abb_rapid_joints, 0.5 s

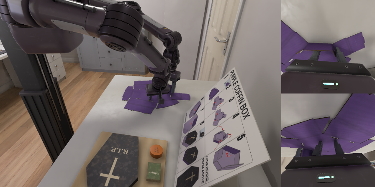R joints 82 22 -125 80 -25 18 56, 479 2 818, -7 53 -84, -99 -14 0, 38. L joints 77 7 -107 50 -67 1 3, 567 66 825, 0 0 -100, 73 -68 0, 50. Torso joints 790. Base. Camera 388 -748 1320, 2 84 -54, 100 -3 -2
T_ROB_R: MoveAbsJ [82.0,22.2,-124.9,80.1,-24.9,18.1,56.0], vmax, fine, tool0;
T_ROB_R: g_MoveTo 38.1;
T_ROB_L: MoveAbsJ [76.9,6.6,-106.7,50.3,-67.4,1.1,2.8], vmax, fine, tool0;
T_ROB_L: g_MoveTo 49.8;
Set_torso [790.4];
Set_base [0.0,0.0,0.0];

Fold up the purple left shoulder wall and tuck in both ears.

T_ROB_R: MoveAbsJ [81.3,21.6,-125.2,79.1,-24.8,17.8,55.9], vmax, fine, tool0;
T_ROB_L: MoveAbsJ [78.6,6.8,-109.3,52.2,-66.5,3.1,0.5], vmax, fine, tool0;
T_ROB_L: g_MoveTo 49.6;
Set_base [-0.1,0.1,0.0];
